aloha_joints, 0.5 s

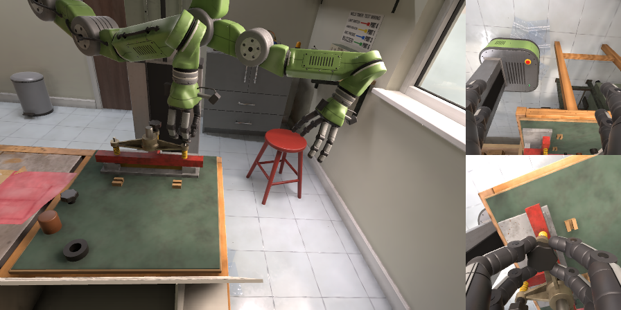R joints -56 -37 94 51 129 137 -157, 277 103 149, -1 -1 -100, 95 -31 -1, 13, tips 19 -15 145, 18 14 146, -18 14 146, -18 -15 146. L joints 67 -26 95 27 123 157 -129, 246 475 130, 2 -38 -93, 100 3 0, 126, tips 18 74 147, 18 -74 147, -18 -74 147, -18 74 147. Torso joints 708. Base. Camera 872 153 487, -82 13 -55, 7 99 12
[1.161, -0.449, 1.654, 0.477, 2.143, 2.738, -2.258, 1.00, 0.018, 0.074, 0.147, 0.018, -0.074, 0.147, -0.018, -0.074, 0.147, -0.018, 0.074, 0.147, -0.984, -0.651, 1.633, 0.883, 2.244, 2.396, -2.748, 0.10, 0.019, -0.015, 0.145, 0.018, 0.014, 0.146, -0.018, 0.014, 0.146, -0.018, -0.015, 0.146, 0.708, 0.000, 0.000, 0.000]

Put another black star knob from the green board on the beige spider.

[1.161, -0.445, 1.650, 0.476, 2.144, 2.738, -2.258, 1.00, 0.018, 0.074, 0.147, 0.018, -0.074, 0.147, -0.018, -0.074, 0.147, -0.018, 0.074, 0.147, -0.985, -0.641, 1.602, 0.890, 2.261, 2.370, -2.728, 0.00, 0.018, -0.007, 0.142, 0.019, 0.002, 0.141, -0.017, 0.002, 0.141, -0.017, -0.001, 0.140, 0.708, 0.000, 0.000, 0.000]
